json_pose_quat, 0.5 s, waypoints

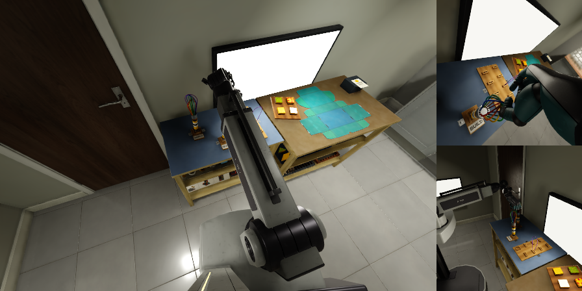R 650 63 305, -2 4 -100, 71 -70 -5, 3, tips 17 33 101, 18 65 105, 7 37 87, -9 32 78, -18 32 70. Base. Camera 21 166 892, 55 -4 -84, -8 -100 0
{"arm": {"position": [0.650, 0.063, 0.305], "rotation": [0.024, -0.922, -0.388, 0.001], "gripper": 0.003, "thumb": [0.017, 0.033, 0.101], "index": [0.018, 0.065, 0.105], "middle": [0.007, 0.037, 0.087], "ring": [-0.009, 0.032, 0.078], "little": [-0.018, 0.032, 0.070]}, "base": [0.000, 0.000, 0.000]}

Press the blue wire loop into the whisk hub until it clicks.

{"arm": {"position": [0.651, 0.059, 0.314], "rotation": [0.022, -0.919, -0.395, 0.004], "gripper": 0.027, "thumb": [0.018, 0.011, 0.108], "index": [0.017, 0.070, 0.106], "ring": [-0.009, 0.031, 0.077], "little": [-0.018, 0.032, 0.071]}}
